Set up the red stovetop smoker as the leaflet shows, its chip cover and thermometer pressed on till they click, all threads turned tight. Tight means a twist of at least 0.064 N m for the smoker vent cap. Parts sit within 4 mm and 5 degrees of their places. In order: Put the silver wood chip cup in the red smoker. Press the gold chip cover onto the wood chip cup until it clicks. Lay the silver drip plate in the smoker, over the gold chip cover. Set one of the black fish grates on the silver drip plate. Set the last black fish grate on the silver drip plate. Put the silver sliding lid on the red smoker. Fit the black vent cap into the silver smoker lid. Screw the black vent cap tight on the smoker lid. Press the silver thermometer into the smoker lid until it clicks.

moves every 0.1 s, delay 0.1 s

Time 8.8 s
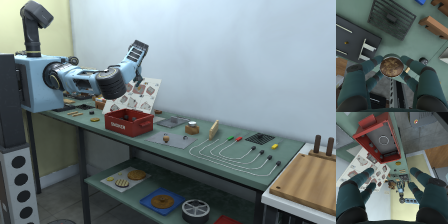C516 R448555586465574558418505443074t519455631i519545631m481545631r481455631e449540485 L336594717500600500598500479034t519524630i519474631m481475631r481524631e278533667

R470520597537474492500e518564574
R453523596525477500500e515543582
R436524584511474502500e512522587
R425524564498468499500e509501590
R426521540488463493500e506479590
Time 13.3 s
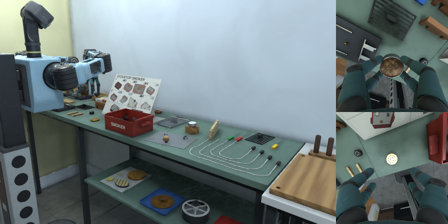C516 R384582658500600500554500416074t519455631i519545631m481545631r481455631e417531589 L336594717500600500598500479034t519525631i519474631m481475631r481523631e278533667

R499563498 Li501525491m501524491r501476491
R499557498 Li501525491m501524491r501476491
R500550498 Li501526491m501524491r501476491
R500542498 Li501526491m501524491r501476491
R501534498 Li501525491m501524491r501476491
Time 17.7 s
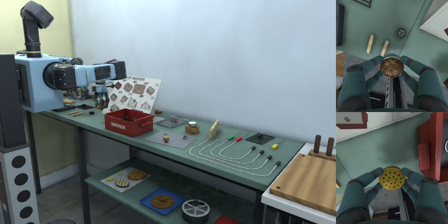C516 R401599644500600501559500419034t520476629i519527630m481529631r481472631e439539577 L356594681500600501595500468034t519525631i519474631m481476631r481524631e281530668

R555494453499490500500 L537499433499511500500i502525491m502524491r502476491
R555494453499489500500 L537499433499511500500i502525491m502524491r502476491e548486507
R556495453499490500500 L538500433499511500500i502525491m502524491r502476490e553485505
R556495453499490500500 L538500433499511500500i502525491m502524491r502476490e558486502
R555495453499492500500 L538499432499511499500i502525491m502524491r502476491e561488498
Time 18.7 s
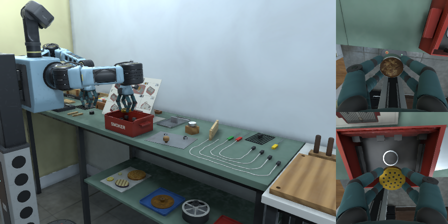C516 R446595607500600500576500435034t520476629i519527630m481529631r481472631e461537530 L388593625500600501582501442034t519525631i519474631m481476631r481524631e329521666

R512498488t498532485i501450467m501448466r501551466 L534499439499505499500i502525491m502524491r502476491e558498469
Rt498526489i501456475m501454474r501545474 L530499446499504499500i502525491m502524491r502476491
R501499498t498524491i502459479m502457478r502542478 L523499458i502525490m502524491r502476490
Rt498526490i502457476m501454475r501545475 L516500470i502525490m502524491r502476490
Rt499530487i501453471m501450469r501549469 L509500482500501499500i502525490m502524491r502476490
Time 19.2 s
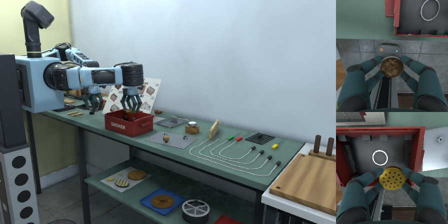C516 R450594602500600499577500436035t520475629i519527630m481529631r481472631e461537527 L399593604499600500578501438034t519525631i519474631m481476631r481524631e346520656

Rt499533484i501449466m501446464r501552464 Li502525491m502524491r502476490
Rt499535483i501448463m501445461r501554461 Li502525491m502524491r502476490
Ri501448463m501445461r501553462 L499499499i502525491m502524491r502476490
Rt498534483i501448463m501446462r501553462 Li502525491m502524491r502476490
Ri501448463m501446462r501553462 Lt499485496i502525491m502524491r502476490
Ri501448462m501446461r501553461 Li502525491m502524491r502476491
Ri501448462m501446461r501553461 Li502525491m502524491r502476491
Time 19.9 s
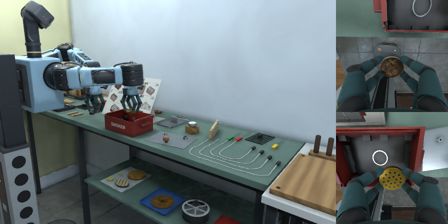C516 R450594603500600499577500436034t520476629i519526630m481529631r481472631e461537527 L402593599500600500578500437034t519525631i519474631m481476631r481524631e350521653

R498499501t498531486i502450467m502448466r502551466 L498500500i502525491m502524491r502476491
R497499502t498526490i502456475m502454474r502546474 L497500501i502525491m502524491r502476490
Rt498523492i502459479m502457478r502542478 Li502525491m502524491r502476490
Ri502459479m502456477r502543477 Li502525491m502524491r502476491
Rt498524491i502459479m502456477r502543477 Li502525491m502524491r502476491
Ri502459479m502456477r502543477 Li502525491m502524491r502476491
Ri502459479m502456477r502543477 Li502525491m502524491r502476490
Ri502459479m502456477r502543477 Li502525491m502524491r502476490
Ri503459479m502456477r502543477 Li502525491m502524491r502476491 B505496500
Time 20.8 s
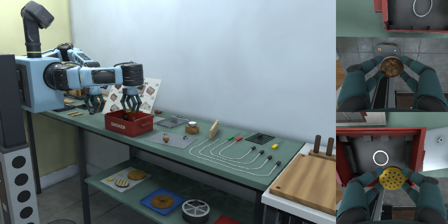C516 R450594603500600499577500436035t520475630i519527630m481529631r481472631e461537528 L401594600500600500578500437034t519525631i519474631m481476631r481524631e349521653

Ri503459479m502456477r502543477 Li502525491m502524491r502476491 B515487500
Ri503459479m503456477r503543477 Li502525491m502524491r502476491 B528476500
Ri503459479m503456477r503543477 Li502525491m502524491r502476490 B538467500
Ri503459479m503456477r503543477 Li502525491m502524491r502476490 B543463500
Ri503459479m503456477r503543477 Li502525491m502524491r502476491 B542463500
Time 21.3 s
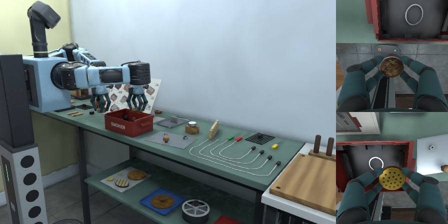C516 R461594605501600499577499436035t520475630i519527630m481529631r481472631e474537530 L413593601501600500578500437034t519525631i519474631m481476631r481524631e362521655

Ri503459479m503456477r503543477 Li502525491m502524491r502476491 B535469500
Ri503459479m503456477r503543477 Li502525491m502524491r502476491 B525478500
Ri503459479m503456477r503543477 Li502525491m502524491r502476490 B513489500
Ri503459479m503456477r503543477 Li502525491m502524491r502476490 B509497500
Ri503459479m503456477r503543477 Li502525491m502524491r502476491 B516501500
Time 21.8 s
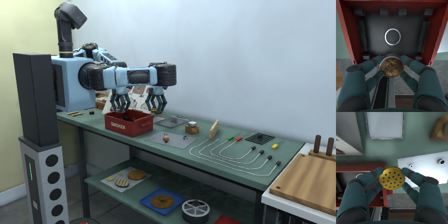C516 R484595607500600499577500436035t520475630i519527630m481529631r481472631e495537533 L435594604500600500578500437034t519525631i519474631m481476631r481524631e383520658

R499500501500500500500i503459479m503456477r503543477 Li502525491m502524491r502476491 B528501500
Ri503459479m503456477r503543477 Li502525491m502524491r502476491 B534501500
Ri503459479m503456477r503543477 Li502525491m502524491r502476491 B530500500
Ri503459479m503456477r503543477 Li502525491m502524491r502476490 B518500500
R495496495i503459479m503456477r503543477 Li502525491m502524491r502476490
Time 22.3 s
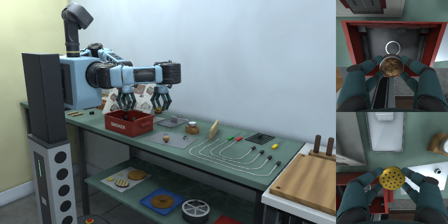C516 R493596619499600499577500436035t520475630i519527630m481529631r481472631e504537543 L445594615499600500578500437034t519525631i519474631m481476631r481524631e392521668

Ri503459479m503456477r503543477 Li502525491m502524491r502476491
Ri503459479m503456477r503543477 Li502525491m502524491r502476491
Ri503459479m503456477r503543477 Li502525491m502524491r502476491
Ri503459479m503456477r503543477 Li502525491m502524491r502476491
Ri503459479m503456477r503543477 Li502525491m502524491r502476490
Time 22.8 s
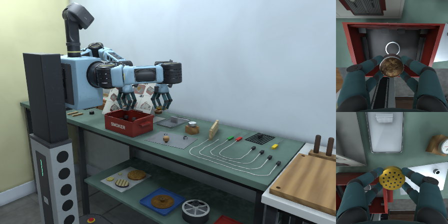C516 R492594617500600500577500436035t520475630i519527630m481529631r481472631e504537542 L443593614500600501578500437034t519525631i519474631m481476631r481524631e392521667

Ri503459479m503456477r503543477 Li502525491m502524491r502476490
Ri504459479m503456477r503543477 Li502525491m502524491r502476491
Ri504459479m503456477r503543477 Li502525491m502524491r502476491
Ri504459479m504456477r504543477 Li502525491m502524491r502476491
Ri504459479m504456477r504543477 Li502525491m502524491r502476491
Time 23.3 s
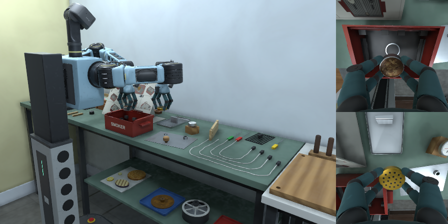C516 R492594617500600500577500436035t520475630i519527630m481529631r481472631e504537542 L443593614500600501578500437034t519525631i519474631m481476631r481524631e392521667

Rt498524492i504459479m504456477r504543477 Li502525491m502524491r502476491
Ri504459479m504456477r504543477 Li502525491m502524491r502476490
Ri504459479m504456477r504543477 L498504499i502525491m502524491r502476490
Rt498524491i504459479m504456477r504543477 L499511499i502525491m502524491r502476491
Ri504459479m504456477r504543477 L499525499i502525491m502524491r502476491
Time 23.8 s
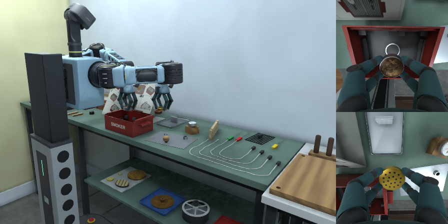C516 R492594618500600500577500436036t520475630i519527630m481529631r481472631e504537542 L444594614500600500578500437034t519525631i519474631m481476631r481524631e392521667

Ri504459479m504456477r504543477 L500538499i502525491m502524491r502476491
Ri504459479m504456477r504543477 L499546499i502525491m502524491r502476490
Ri504459479m504456477r504543477 L499547499i502525491m502524491r502476490
Ri504459479m504456477r504543477 L499542499i502525491m502524491r502476491
Ri504459479m504456477r504543477 L499535500i502525491m502524491r502476491
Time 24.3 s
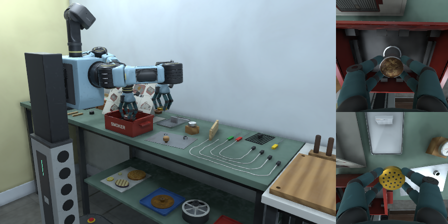C516 R492594618500600499577500436036t519475630i519527630m481529631r481472631e504537542 L444608614500600500578500437034t519525631i519474631m481476631r481524631e395527666

Ri504459479m504456477r504543477 L499525500i502525491m502524491r502476491
Ri504459479m504456477r504543477 L498517500i502525491m502524491r502476490
Ri504459479m504456477r504543477 L498509500i502525491m502524491r502476490
Ri504459479m504456477r504543477 Li502525491m502524491r502476491
Ri504459479m504456477r504543477 Li502525491m502524491r502476491
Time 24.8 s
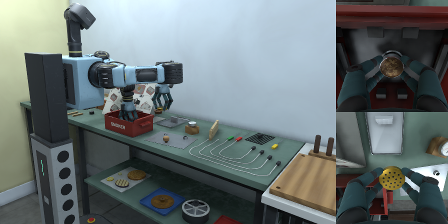C516 R492594618500600500577500436036t519475630i519527630m481529631r481472631e504537542 L444619614500600500578500437034t519525631i519474631m481476631r481524631e397533666

Ri504459479m504456477r504543477 Li502525491m502524491r502476491
Ri504459479m504456477r504543477 Li502525491m502524491r502476491
Ri504459479m504456477r504543477 Li502525491m502524491r502476491
Ri504459479m504456477r504543477 L499500500499500500500i502525491m502524491r502476490
Ri504459479m504456477r504543477 L499501500i502525491m502524491r502476490
Ri504459479m504456477r504543477 L500502499i502525491m502524491r502476491
Ri504459479m504456477r504543477 L500503499i502525491m502524491r502476491
Ri505459479m504456477r504543477 L499504499i502525491m502524491r502476491
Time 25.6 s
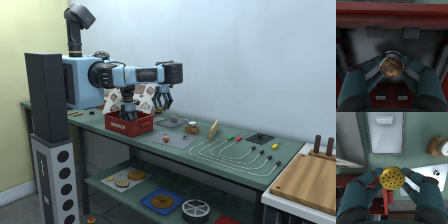C516 R492594618500600499577500436036t519475630i519527630m481529631r481472631e504537542 L444620614500600500578500437034t519525631i519474631m481476631r481524631e397534666

Ri505459479m504456477r504543477 L499504500i502525491m502524491r502476491
Ri505459479m504456477r504543477 L498505500i502525491m502524491r502476491
Ri505459479m504456477r504543477 L498505500i502525491m502524491r502476490
Ri505459479m505456477r504543477 L498505500i502525491m502524491r502476490
Ri505459478m505456476r505543476 Li502525491m502524491r502476491
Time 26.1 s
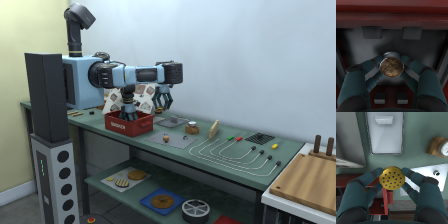C516 R492594618500600500577500436036t519475630i519527630m481529631r481472631e504537542 L444622614500600500578500437034t519525631i519474631m481476631r481524631e398535665

Ri505459478m505456476r505543476 Li502525491m502524491r502476491
Ri505459479m505456477r505543477 L499499500i502525491m502524491r502476490
Ri505460479m505456477r505543476 Li502525491m502524491r502476490
Ri505460479m505456477r505544476 Li502525491m502524491r502476490
Ri505459479m505456477r505543476 Li502525491m502524491r502476491
Ri505459479m505456477r505543476 Li502525491m502524491r502476491
Ri505459479m505456477r505543476 Li502525491m502524491r502476491
Ri505459479m505456477r505544476 Lt499490498i502517495m502516495r501484495
Ri505459479m505456477r505544476 Lt500498499i500504499m500504499r500496499
Ri505459479m505456477r505544476 L498497500t500501500i500498500m500498500r500501500
Ri505459479m505456477r505543476 L498490500t500503500i500497500m500497500r500503500
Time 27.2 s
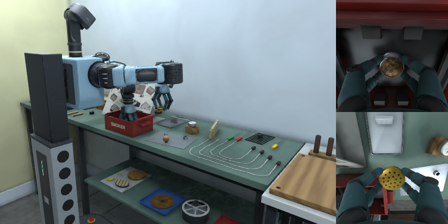C516 R492594618500600500577500436036t519475630i519527630m481529631r481472631e504537542 L444622614500600500578500437036t519526631i519474631m481475631r481525631e398535665

R496499500i505459479m505456477r505543476 L498479500t500506500i500494500m500493500r500507500
R491500499i505459479m505456477r505544476 L497463503t500507500i500493500m500493500r500508500
R481501498i505459479m505456476r505544476 L493451508t500505500i500496500
R465504497i505459479m505456476r505544476 L484447519500497501500t500502500m500498500r500503500
R450506495i505459479m505456476r505544476 L474452530500495501500
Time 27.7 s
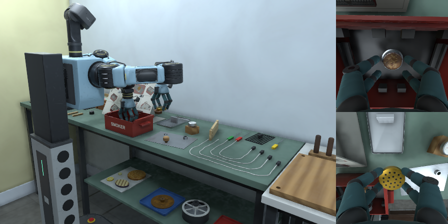C516 R489595617500600500577500436036t519475630i519527630m481529631r481472631e504538543 L443610615500600500578499437051t519533631i519467631m481467631r481533631e393528669

R439507495i505459479m505456477r505544476 L465464543500491501500
R433509494i505459479m505456477r505544476 L458476551500489500500
R432512494t498527489i505456475m505453472r505547472 L454488556500487501500
R433515493t498531486i505452469m504449466r504551466 L452495558500485501500e431497525
R437520493t498535483i504448463m504446461r504554460 L451498558500483501500e428499519
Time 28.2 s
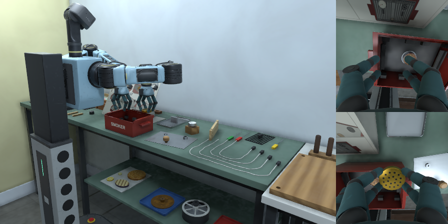C516 R465599616501600500577499436035t519475630i519527630m481529631r481472631e503539552 L429598633500600499585499448051t519533631i519467631m481467631r481533631e369522681

R444525494501500501500i504448463m504446460r504554459 L451499558501481501500
R456530495i504449463m504446461r504554460 L451500558501479501500
R468532496i504449463m504446461r504554460 L452500557501477501500
R481531497i504449463m504446461r504554460e494514514 L454501556500476501500
R490527498i504449463m504446461r504554460e496509509 L456500553500475501500
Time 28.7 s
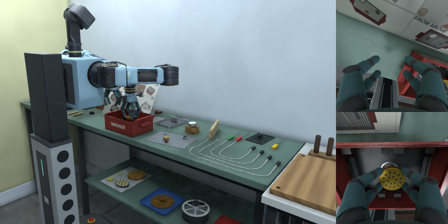C516 R447608615500600500577500436034t519475630i519526630m481529631r481472631e500544561 L413598655500600499595499470051t519533631i519467631m481467631r481533631e345524685

R497520498i504449463m504446461r504554460e498508503 L457500552501474501500
R499513499i504449463m504446461r504554460e499504502 L459500550501474501500
Ri504449464m504446461r504554460e500505499 L460500548501474501500
Ri504449464m504446461r504554460 L460500548501474501500
Ri504449463m504446461r504554460 L460500548501474501500
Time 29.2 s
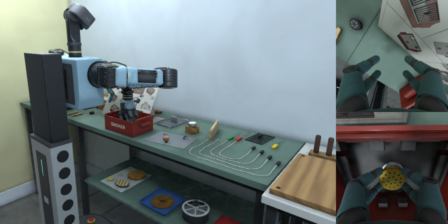C516 R444617614500600500577500436034t519475630i519526630m481529631r481472631e499547564 L396598677501600499600499505051t519533631i519467631m481467631r481533631e320531681

Ri504449463m504446461r504554460 L459500549501474501500
Ri504449464m504446461r504554460 L458500551501474502500
Ri504449464m504446461r504554460 L456500553501474501500
Ri504449464m504446461r504554460 L454500555500475501500
Ri504449463m504446460r504554459 L453500556501476501500
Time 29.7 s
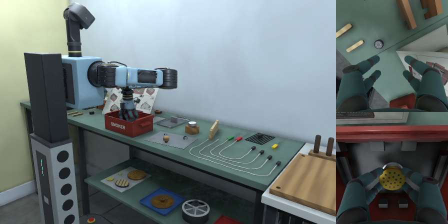C516 R444617615500600500577500436034t519475630i519526630m481529631r481472631e499547563 L380598697500600499592500540051t519533631i519467631m481467631r481533631e307537675

R500500498i504449463m504446460r504554459 L452500557501478501500
Ri504449463m504446460r504554459 L452500558501480501500
Ri504449463m504446460r504554459 L452500558501482501500
Ri504449463m504446460r504554459 L452501557501484501500
Ri504449463m504446460r504554459 L454505555501486501500
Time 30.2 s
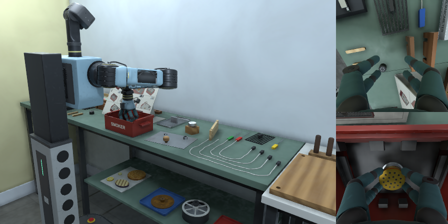C516 R444617614500600500577500436034t519475630i519526630m481529631r481472631e499547563 L362598721501600499576500565051t519533631i519467631m481467631r481533631e304540672

Ri504449463m504446460r504554459 L458512550501488501500
Ri505449463m504446460r504554459 L466522540501490501500
Ri505449463m504446460r504554459 L475530529502492502500
Ri505449463m504446460r504554459 L484534517
Ri505449463m504446460r504554459 L491531508
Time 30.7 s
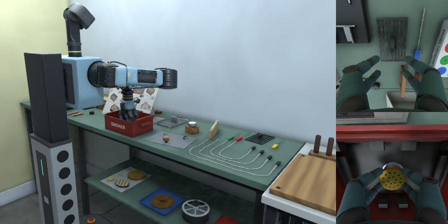C516 R444617614500600500577500436034t519475630i519526630m481529631r481472631e499547563 L347604740501600498564501577051t519533631i519467631m481467631r481533631e308539675

Ri505449463m504446460r504554459 L496523503
Ri505449463m504446460r504554459 L498515500501500500500
Ri505449463m504446460r504554459 L499508499
Ri505449463m504446460r504554459
Ri505449463m504446460r504554459
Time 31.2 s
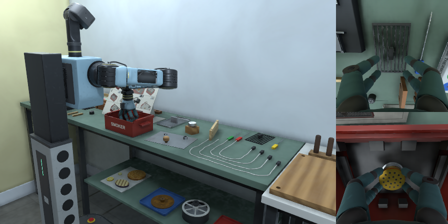C516 R444617614500600500577500436034t519475630i519526630m481529631r481472631e499547563 L345613743500600500563501578051t519533631i519467631m481467631r481533631e311540677

Ri505449463m504446460r504554459
Ri505449463m504446460r504554459
Ri505449463m505446460r504554459
Ri505449463m505446460r504554459
Ri505449463m505446460r504554459 L500498498
R502500498i505449463m505446460r504554459 L501498497
Ri505449463m505446460r505554459
Ri505449463m505446460r505554459
Ri505449463m505446460r505554459
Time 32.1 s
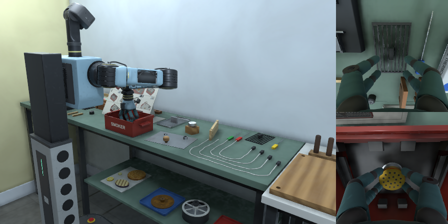C516 R445617614500600500577500436034t519475630i519526630m481529631r481472631e500547563 L345613743500600500563500578051t519533631i519467631m481467631r481533631e310540677

Ri505449463m505446460r505554459
Ri505449463m505446460r505554459
Ri505449463m505446460r505554459
Ri505449463m505446460r505554459
R499501498i505449463m505446460r505554459
R499503499i505449463m505446460r505554459
R499506499i505449463m505446460r505554459
R500507499i505449463m505446460r505554459
R500508498i505449463m505446460r505554459
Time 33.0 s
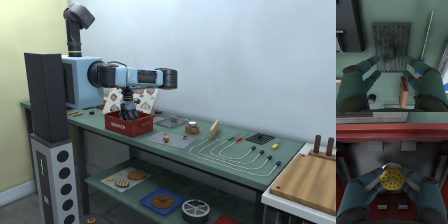C516 R444618614500600500577500436034t519475630i519526630m481529631r481472631e499548563 L345613743500600500563500578051t519533631i519467631m481467631r481533631e310540677

R500508498i505449463m505446460r505554459
R500510498i505449463m505446460r505554459
R500511499i505449463m505446460r505554459
R500514499i505449463m505446460r505554459
R501514499t499536480m500446463r500554463 L501499499
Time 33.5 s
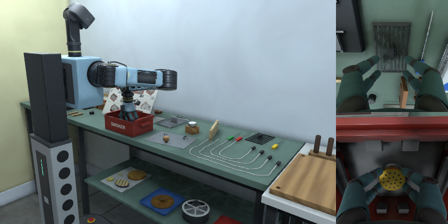C516 R444620614500600501577500436034t519476630i519526630m481529630r481472630e499549563 L345613742500600500563500578051t519533631i519467631m481467631r481533631e310540677

hold
R501510498
R501505498
R501502498500500500500
R501500498
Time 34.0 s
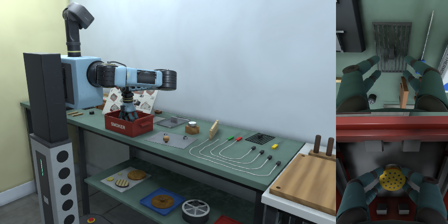C516 R444620614500600500577500437033t520477629i519526630m481529630r481472630e499549563 L345613742500600500563500578051t519533631i519467631m481467631r481533631e310540677

R501500498
R500500498
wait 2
Rt498533483i500450466m500447466r500552466
R500500498t499517494i500472489m500470489r500529489
R500498498t500499500i500501500m500501500r500499500
R500492499t500498500i500502500m500502500r500498500
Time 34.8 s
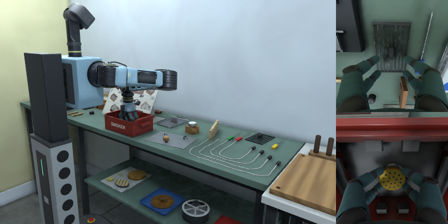C516 R444620614500600500577500437034t520476629i519527630m481529631r481472631e499549563 L345613743500600500563500578051t519533631i519467631m481467631r481533631e310540677

R501484499t500497500i500503500m500504500r500496500
R504468498t499490501i500508500m500509500r500491500
R509455497500501500500t499488501i500510500m500510500r500490500
R523450495500505500500t499491501i500507500m500505500r500494500
R538454493500511500500m500500501r500499500
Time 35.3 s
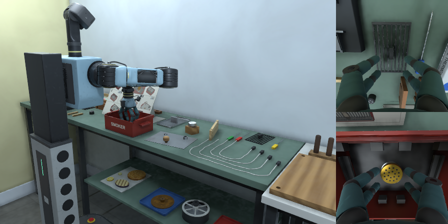C516 R446609614500600500577500436057t520464630i519537631m481539631r481462631e501543560 L345613743500600500563500578051t519533631i519467631m481467631r481533631e310540677

R554466490500519500500m500498500e510481455
R564478489500526500500t499500500
R570489490500534500500m500499500
R572495494500540500500
R570498503499545499500
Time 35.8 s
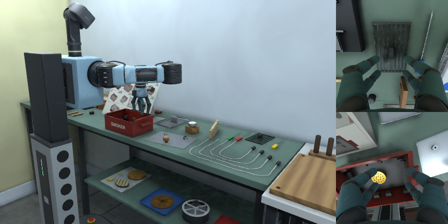C516 R468598610499600501553501415060t518462631i519538631m481538631r481462631e504539540 L345613742500600500563500578051t519533631i519467631m481467631r481533631e310540677

R566499513499549499500
R560500526500550499500
R553500538500551499500
R546500549500549499500
R539500557500546499500e493498554 Le501501501
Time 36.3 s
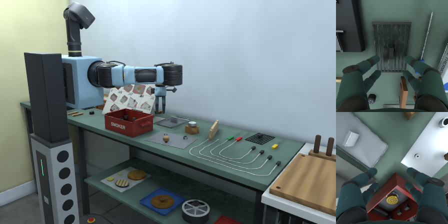C516 R492598617499600500496500400060t518462631i519538631m481538631r481462631e504539541 L345613742500600500563500578051t519533631i519467631m481467631r481533631e310540677

R534502561501540499500
R530505561501533498500
R525514552501525498500
R519522542501518498500
R512528527501511499500
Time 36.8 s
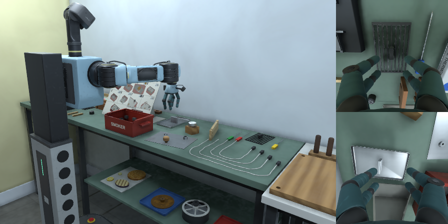C516 R506599640499600499445499417060t518462631i519538631m481538631r481462631e500540563 L345613743500600500563500578051t519533631i519467631m481467631r481533631e310540676

R507529515501506499500
R503524507
R501517502
R500509500
hold
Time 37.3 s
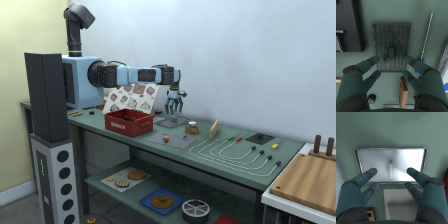C516 R510609647500600500437500423060t518462631i519538631m481538631r481462631e496544572 L345613742500600500563500578051t519533631i519467631m481467631r481533631e310540676

hold
hold
hold
R500503499t500505500i500495500m500495500r500505500
R500507499
R501510499t500505500i500495500m500495500r500505500
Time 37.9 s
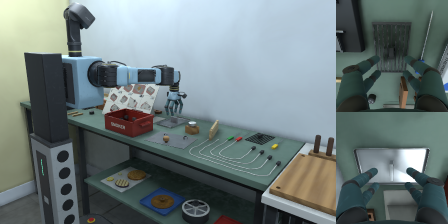C516 R510611647500600500437500423056t518464631i519536631m481536631r481464631e496545572 L345613742500600500563500578051t519533631i519467631m481467631r481533631e310540676

R501510498t500505500i500495500m500495500r500505500
R501509498t500505500i500495500m500495500r500505500
R500509498t500505500i500495500m500495500r500505500
R500508499t500505500i500496500m500495500r500505500
R500508499t500505500i500496500m500495500r500505500
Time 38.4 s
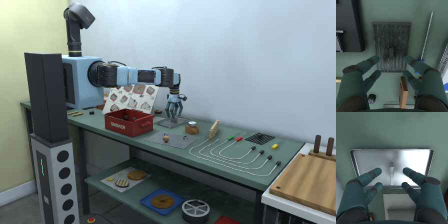C516 R510615647500600500437500423041t518472631i519529631m481529631r481471631e495547573 L345613742500600500563500578051t519533631i519467631m481467631r481533631e310540676

R500507499t500505500i500496500m500495500r500505500
R500507498t500505500i500496500m500495500r500505500
R500506498t500504500i500496500m500495500r500505500
R500505498t500504500i500496500m500495500r500505500
R500504499t500504500i500496500m500495500r500504500
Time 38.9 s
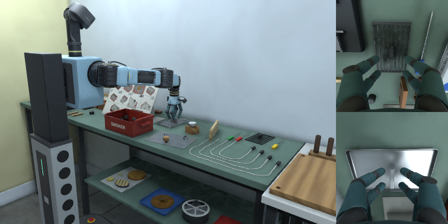C516 R510618647500600500437500423029t518479631i519524631m481522631r481478631e495548573 L345613742500600500563500578051t519533631i519467631m481467631r481533631e310540676

R500503499t500504500i500496500m500495500r500504500
R500503498t500504500i500496500m500495500r500504500
R500502498t500504500i500496500m500495500r500504500
Rt500504500i500496500m500495500r500504500
Rt500504500i500496500m500495500r500504500
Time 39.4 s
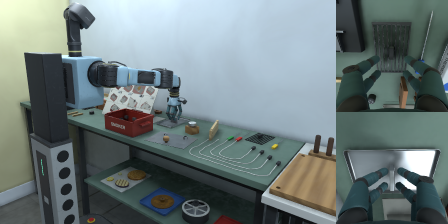C516 R510619647500600500437500423016t518486631i519518631m481514631r481484631e494549573 L345613742500600500563500578051t519533631i519467631m481467631r481533631e310540676

Rt500504500i500496500m500495500r500504500
Rt500504500i500496500m500495500r500504500
Rt500499500i500496500m500500499r500504500
Ri500496500m500500499r500504500
Ri500496501r500499500
